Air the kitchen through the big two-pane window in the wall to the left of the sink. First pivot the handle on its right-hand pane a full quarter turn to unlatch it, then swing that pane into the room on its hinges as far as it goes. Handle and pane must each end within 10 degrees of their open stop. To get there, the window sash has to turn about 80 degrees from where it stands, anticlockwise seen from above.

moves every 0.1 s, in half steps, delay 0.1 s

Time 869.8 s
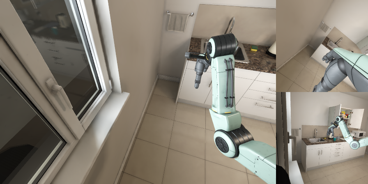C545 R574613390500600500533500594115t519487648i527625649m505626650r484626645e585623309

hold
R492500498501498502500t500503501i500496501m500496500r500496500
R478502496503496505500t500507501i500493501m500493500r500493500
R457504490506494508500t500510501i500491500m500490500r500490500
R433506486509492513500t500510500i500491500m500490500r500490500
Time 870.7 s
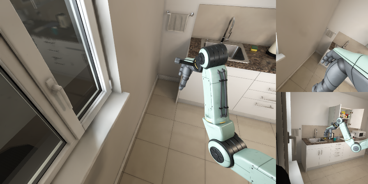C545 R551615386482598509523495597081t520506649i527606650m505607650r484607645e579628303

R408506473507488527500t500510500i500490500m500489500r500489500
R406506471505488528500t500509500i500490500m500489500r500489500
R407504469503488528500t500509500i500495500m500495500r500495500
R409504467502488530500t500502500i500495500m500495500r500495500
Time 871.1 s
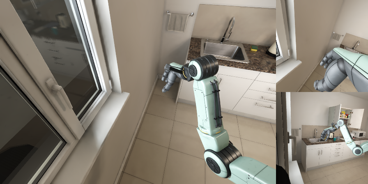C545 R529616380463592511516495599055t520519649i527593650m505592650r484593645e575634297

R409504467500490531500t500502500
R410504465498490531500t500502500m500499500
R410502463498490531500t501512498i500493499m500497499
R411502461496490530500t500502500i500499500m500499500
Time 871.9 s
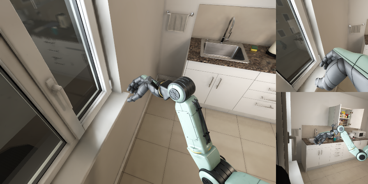C545 R487616363424566498500503600045t520524649i527588650m505588650r484589645e569642285

R414500456487490532500
R419502455485490531500
R428502460484492529500
R440498467487494525500
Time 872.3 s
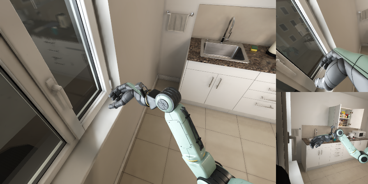C545 R467615352412545486491513599045t520524649i527588650m505588650r484589645e566644280

R457498474491494518500
R474500483493496511500
R486500492496498507500
hold
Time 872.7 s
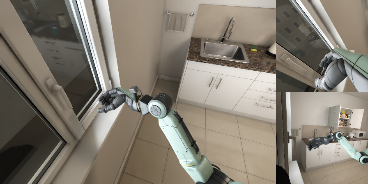C545 R459615347408534480486518597045t520524649i527588650m505588650r484589645e564645277

hold
hold
hold
R492498500
R482498499
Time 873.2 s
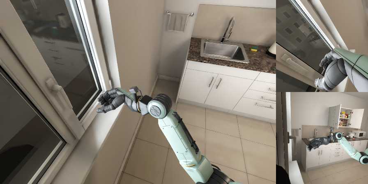C545 R458615347408532479485519597045t519524649i527588650m505588650r484589645e564645277

R466496501
R452496502
R442496501
R437496502
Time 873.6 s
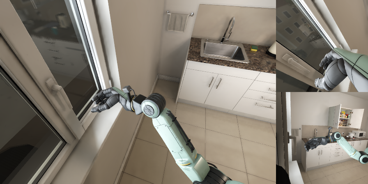C545 R451614347408532479485519597045t520524649i527588650m505588650r484589645e560642278

R435496501
R438498500
R442500499
R446502500t500502500i500498500m500498500r500498500
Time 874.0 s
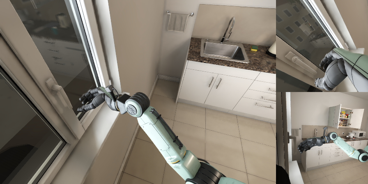C545 R438613348408532479484519597045t520524649i527588650m505588650r484589645e552635279

R454502500t500505500i500495500m500495500r500495500
R461502500500502500500t500505500i500495500m500495500r500495500
R469504500t500505500i500495500m500495500r500495500
R478504498t500505500i500495500m500495500r500495500
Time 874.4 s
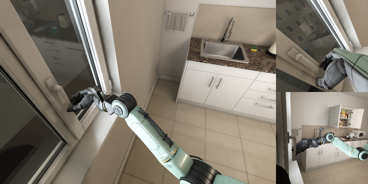C545 R426614348408532479485519597037t520528649i527584650m505584650r484585645e546628279

R484502498t500505500i500495500m500495500r500495500
R490500499t500505500i500495500m500495500r500495500
Rt500505500i500495500m500495500r500495500
Rt500505500i500495500m500495500r500495500
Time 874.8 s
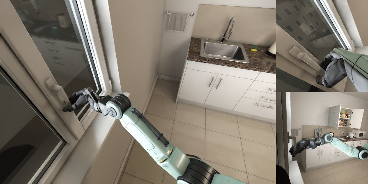C545 R422615347408532480485519597025t520534649i527578650m505578650r484579645e544625279

R502500501t500505500i500495500m500495500r500495500
Rt500505500i500495500m500498500r500495500
Rt499505500i500495500m500500499r500495500
R502500501t499505500i500494500r500495500
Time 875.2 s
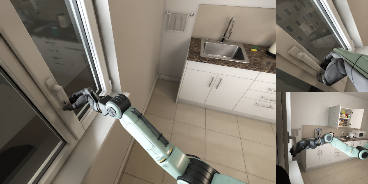C545 R422615348408532480485519597015t520539649i527572650m505574650r484573646e544625279

R503500505505500497500t500501500i500494500r500495500
R505498512514500495500i500494500r500494500
R508494523522500494500t501509497i500497498m500499499r500497500
R512494532527500491500t502522493i500492496m500496499
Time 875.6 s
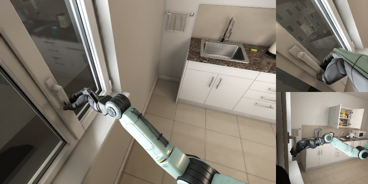C545 R422615348408535481485514598011t519540650i527564650m505574649r484566646e544625279

R516490540532502488500t503536487i499488494m500493498
R520486547534502489500t504540485i499489495m500493498
R525482561534502489500
R530478574534502490500
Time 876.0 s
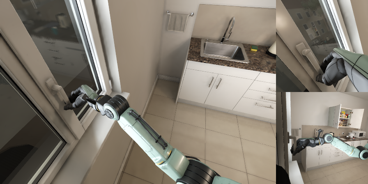C545 R422614350412546490485492599009t520535651i526558647m505568647r484565646e543625279

R532470575536502491500
R529464568536502491500
R526460557536502491500
R524456550536502491500
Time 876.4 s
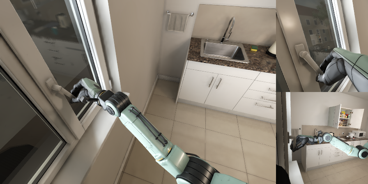C545 R425612359417555503483469594008t520535651i526558647m505566647r484565646e543623281

R524450548536502491500
R523446546536500491500
R520440541536500491500
R521436537536500491500
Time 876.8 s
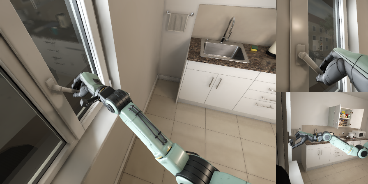C545 R427607365422560518479448583008t519535651i526558647m505566647r484565646e543623282

R518434532535500493500
R517430528535500493500
R517426523538500491500
R516422519538500491500
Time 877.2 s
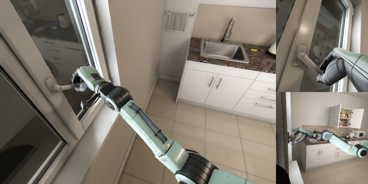C545 R428601369428561533473431567008t519535651i526557647m505566647r484565646e543621282

R513422512537500493500
R511420505536500495500
R509422498533500494500
R505426495528500495500
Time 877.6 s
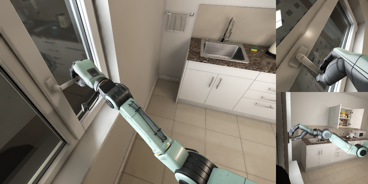C545 R429594371433556549466419547008t519535651i526557647m505566647r484565646e543621282

R506432493521498499500
R506440491514498502500
hold
R506448491505500503500
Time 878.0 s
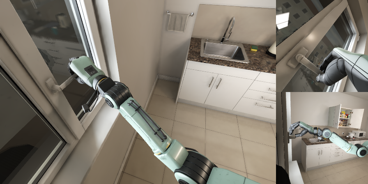C545 R429590372436553556461415536008t518534651i526557647m505566647r484565646e542620282

hold
hold
R510458492503498505500
R518466495
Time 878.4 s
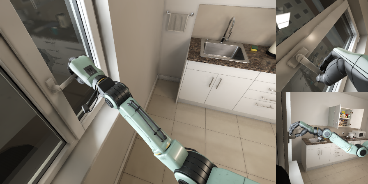C545 R429589371437552557461415534008t518534651i526557647m505566647r484565646e542620282

R529478493501494504500
R541492493501492504500t505539485
R562496494501488502500t504536486r500498499
R576498496499484502500t504531488i500487494m501493497r500497498
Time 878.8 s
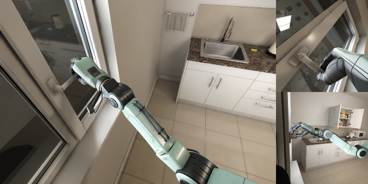C545 R432591371434551555461414532005t519542649i526561648m505571649r484566646e545624282

R583498500499480502500m501491495r501496498
R586496505498478501500
R586494511498478501500t504527489m500489495r501495498
R585494515498478499500
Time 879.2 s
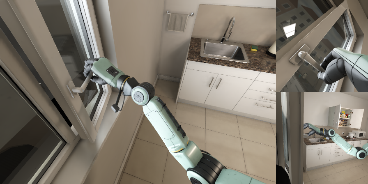C545 R448592370426550545457413526002t519546648i527561648m506573649r484566646e556632285

R586494519498478499500
R587492523498478501500
R585492529498478501500
R584492535499478502500
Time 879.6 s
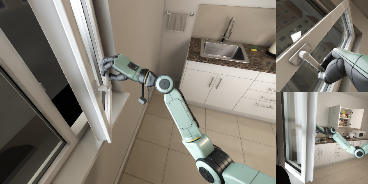C545 R465592373420550532453414518001t518547648i527559647m506573649r484565645e567634292

R581492538499478502500
R580492542498478499500t505524491i499491496m500488495
R574492547498478499500
R571492550498480499500
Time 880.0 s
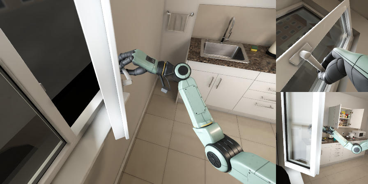C545 R481592380415550518451413509000t518547648i526559647m506573649r484565645e577629302

R566490549498482499500
R556490546498484499500t505521492i500492496m500489495
R543490539498488499500t502509497i500497499m500495498r500499499
R533490530498492499500t501500500i500501500m499500500r500501500
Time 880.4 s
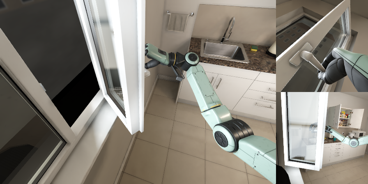C545 R493592388413550506450413503000t517547648i526559647m506573649r484564645e584616313

R523490521498496499500t501500500m500501500
R517492513501498498500t501500500i500501500r500501500
R511494505501498498500i500502500m500500499r500501500
R506496500t501501499i500503500m500501499r500503500
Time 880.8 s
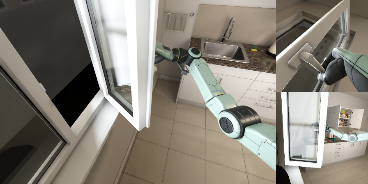C545 R499591394413549500451413499006t517542649i526560647m506576650r484565645e586605318

Rt501496499i500509501m500506499r500505500
Rt502491499i501516502m500511500r500513500
Rt503486499i501518502m499512500r500513500
Rt502487501i501516502m499511501r501511500
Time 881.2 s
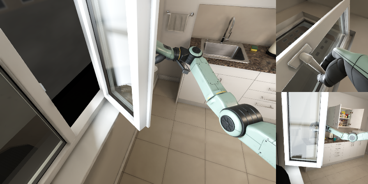C545 R500591394413550499450413499019t518537648i526570648m506582649r484572645e586604319

R505502503t501491501i501512501m499508501r500511500
R513500506500502500500m500503501
R531498508500504500500r500505500
R550500507500506500500m500498500
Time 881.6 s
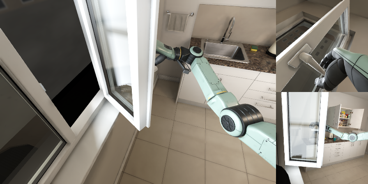C545 R501591395413550500450413500047t520524649i527587650m505593650r484588645e587605319

R556500499500510500500m500497500
R551498487500512500500
R547498480500512500500m500497500
R543500470500512500500
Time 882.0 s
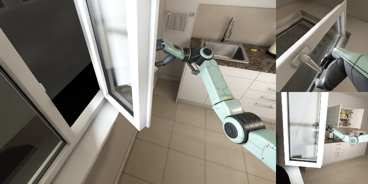C545 R511591395414550505450413503047t520523649i527588650m505591650r484589645e593615316

R538500460500512500500
R537500454499512502500
R536498450499512502500
R532498442500512500500
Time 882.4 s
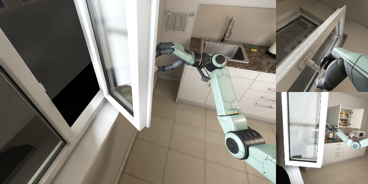C545 R521591387415550515451414509046t520523649i527588650m505588650r484589645e598630307

R530498436500512500500
R529500429500512500500
R523498421500514500500
R515498415500514500500
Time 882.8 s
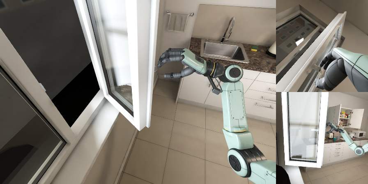C545 R528591374417550524452414514046t520523649i527588650m505588650r484589645e601644296

R493500409500516500500
R472500405500518500500
R448498409500518500500
R433498420500516500500
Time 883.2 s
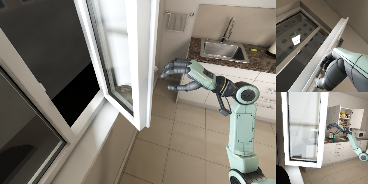C545 R528591354421550535454414521046t520523649i527588650m505588650r484589645e600656281

R424498430500516500500
R417498440500516500500
R415498454502514501500
R417500469502512501500
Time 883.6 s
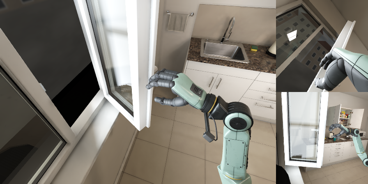C545 R511590339426550545457414527046t520523649i527588650m505588650r484589645e589661269

R423500494500510500500
R431500517500506500500
R447500535500504500500
R467498547500504500500
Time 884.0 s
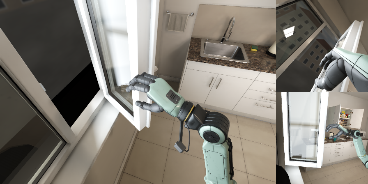C545 R494590337430550550459414530046t520523649i527588650m505588650r484589645e579659266

R495498550502504501500
R520500547502506501500
R537500539499508502500
R546498537499510502500
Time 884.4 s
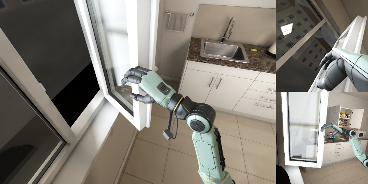C545 R491590347432550553460414530046t520523649i527588650m505588650r485589645e577656270

R552500545500514500500r499501500
R558502553498520499500r499501500
R561500558498522499500r498502500
R558500561500522500500
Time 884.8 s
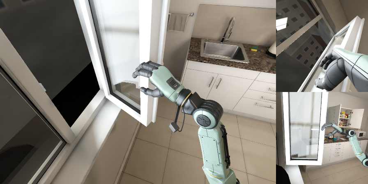C545 R502590356438550560464413535046t520523649i527588650m505588650r485589645e581656272

R548500552500518500500
R535500539500514500500
R520500524r500499500
R509500513500504500500r501499500
